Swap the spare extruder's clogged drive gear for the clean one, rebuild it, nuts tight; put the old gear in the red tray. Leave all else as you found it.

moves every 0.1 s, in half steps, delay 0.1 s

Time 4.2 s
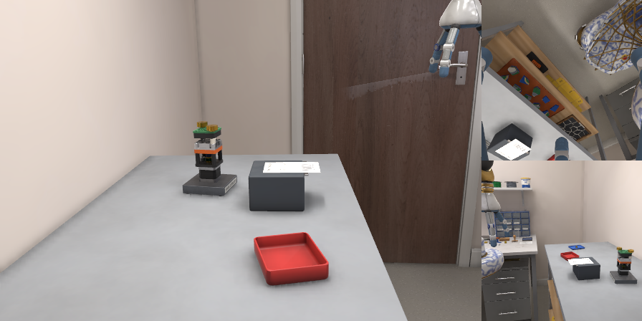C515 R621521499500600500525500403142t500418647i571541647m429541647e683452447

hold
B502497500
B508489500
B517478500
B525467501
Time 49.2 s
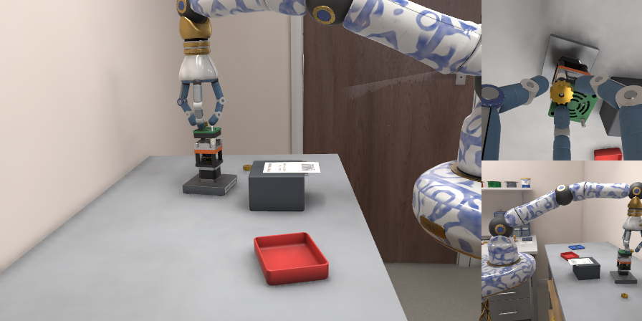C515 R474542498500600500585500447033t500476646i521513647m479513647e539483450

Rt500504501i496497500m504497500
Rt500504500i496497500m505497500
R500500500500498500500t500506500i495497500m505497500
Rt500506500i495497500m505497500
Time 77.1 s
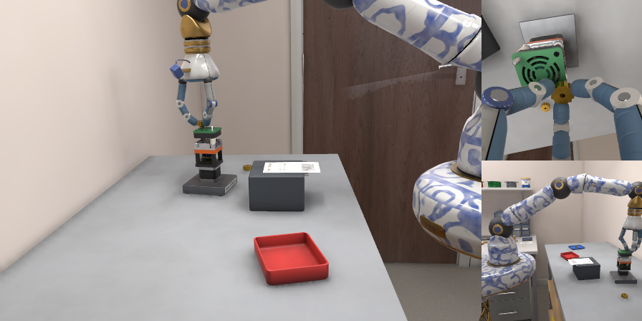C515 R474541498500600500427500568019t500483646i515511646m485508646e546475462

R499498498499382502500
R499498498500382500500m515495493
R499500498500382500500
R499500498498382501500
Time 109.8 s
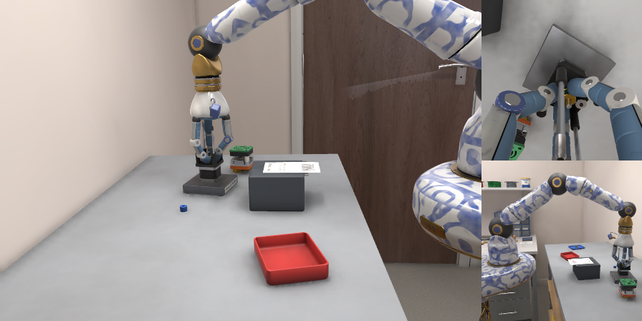C515 R479561491500600500405500531011t500492646i514507646m485508646e549471461

R500474500
R500456500
R500440500
R500430500
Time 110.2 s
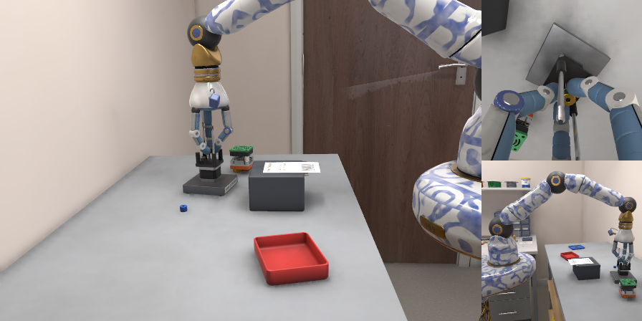C515 R479553491500600500405500531011t500492646i514507646m485508646e551469460

R500430500
R498434501
R501440496
R508454477500496500500
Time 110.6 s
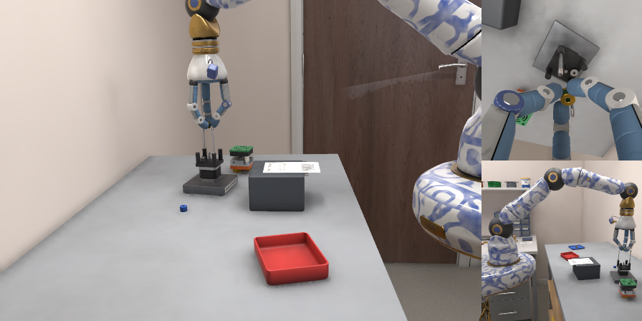C515 R479539491500600500405500531011t500492646i514507646m485508646e553466460

R516468454500492500500
R526484424500490500500
R534494401499490498500
R539498383499490498500
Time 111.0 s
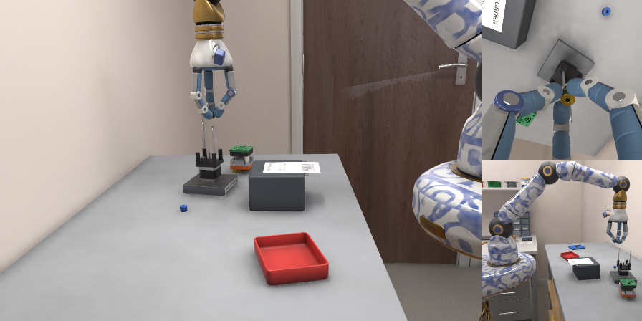C515 R484534476500600500403500525011t500492646i514507646m485508646e560457452

R541498376500488500500
R542498373500486500500
R542498373499488498500
R542498373498488499500
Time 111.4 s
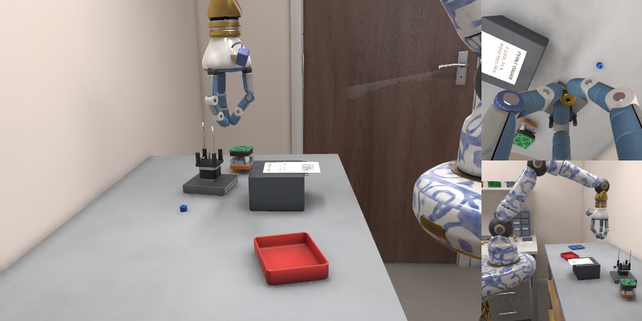C515 R493534449499600501401499516011t500492646i514507646m485508646e570448441

R542498373498488499500
R543498375499488498500
R543502375499486498500
R540516380499486498500
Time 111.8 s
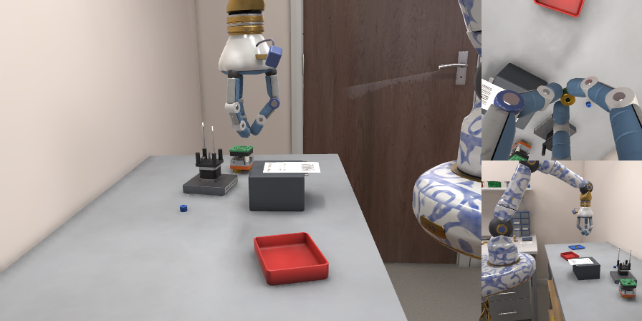C515 R503535422500600501400500506011t500492646i514507646m485508646e578444434

R537532389498486499500
R531560412498486499500
R523584435500486500500e472514483
R514590463500488500500e465520487
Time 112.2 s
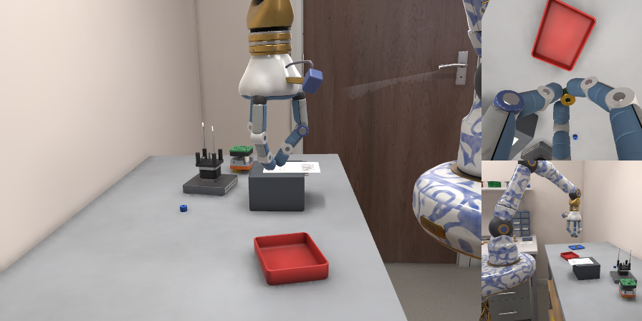C515 R510547403500600501400500496011t500492646i514507646m485508646e575446428

R507580481498490501500
R504558493498492501500
R501536498
R500516500
